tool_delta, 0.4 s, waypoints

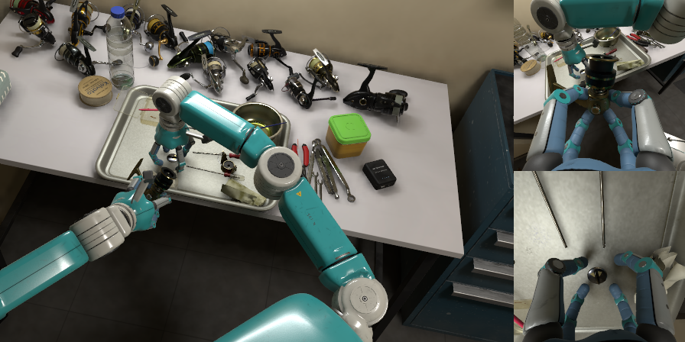R -70 1082 920, 1 100 2, -86 2 -51, 48, tips 0 -30 123, 36 0 124, 0 31 123, -31 0 123. L -88 925 673, 33 54 78, 89 -46 -5, 28, tips 0 23 123, 25 0 123, 0 -19 121, -17 0 121. Camera 1097, 10 77 64, 99 -13 0

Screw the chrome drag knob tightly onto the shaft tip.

R498500505500501495499t500500500i492500500m500501500r500500500 L500500500500500500485t501482491i472501485m507516492r507501497
